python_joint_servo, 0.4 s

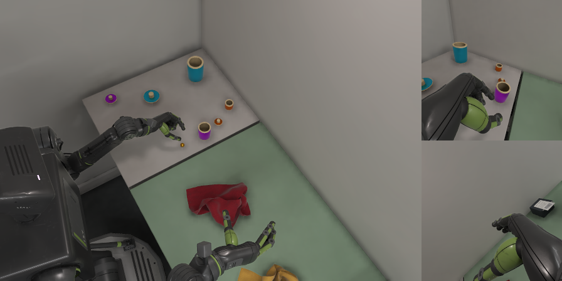R joints 51 55 -24 130 -134 70 -62, 510 -177 1210, 52 79 -33, 83 -56 -5, 96, tips 15 -12 123, 21 106 124, 4 106 125, -13 107 122, -28 104 102. L joints -6 14 11 128 7 -68 67, 467 304 904, 58 -40 -71, -60 -80 -4, 18, tips 15 -24 124, 15 -69 125, 6 -44 75, -10 -40 66, -22 -39 60. Torso joints 432. Base. Camera 303 -426 2118, 19 47 -86, 94 -33 2
right.servo_j([0.896, 0.958, -0.427, 2.271, -2.334, 1.219, -1.084])
right.gripper.move(0.096)
right.move_thumb(0.015, -0.012, 0.123)
right.move_index(0.021, 0.106, 0.124)
right.move_middle(0.004, 0.106, 0.125)
right.move_ring(-0.013, 0.107, 0.122)
right.move_little(-0.028, 0.104, 0.102)
left.servo_j([-0.103, 0.243, 0.193, 2.238, 0.128, -1.180, 1.174])
left.gripper.move(0.018)
left.move_thumb(0.015, -0.024, 0.124)
left.move_index(0.015, -0.069, 0.125)
left.move_middle(0.006, -0.044, 0.075)
left.move_ring(-0.010, -0.040, 0.066)
left.move_little(-0.022, -0.039, 0.060)
torso.move(0.432)
base.move(0.000, 0.000, 0.000)

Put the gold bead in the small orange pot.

right.servo_j([0.897, 0.957, -0.427, 2.271, -2.334, 1.220, -1.084])
left.servo_j([-0.162, 0.240, 0.173, 2.169, 0.127, -1.117, 1.152])
left.gripper.move(0.019)
left.move_thumb(0.015, -0.023, 0.125)
left.move_index(0.015, -0.070, 0.125)
left.move_ring(-0.010, -0.041, 0.067)
